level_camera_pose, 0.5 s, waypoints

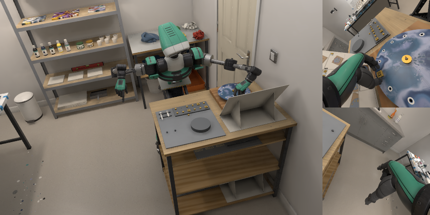R -408 1069 1648, 0 100 0, -14 0 -99, 70, tips 15 -12 123, 16 102 125, 6 44 74, -10 40 66, -22 39 60. L 458 1159 1639, 0 100 0, 97 0 24, 28, tips 14 -25 125, 24 -68 126, 6 -68 126, -10 -40 62, -22 -40 56. Base. Camera 1246, -7 59 81, 99 12 0
R398767662500600500486500401070t500500500i500500500m500500500r500500500l500500500 L614790660500600500597500524028t500500500i500500500m500500500r500500500l500500500 B500500500

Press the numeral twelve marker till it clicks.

Ri500503499 L609789658500600501597500524028r500500503l500500502
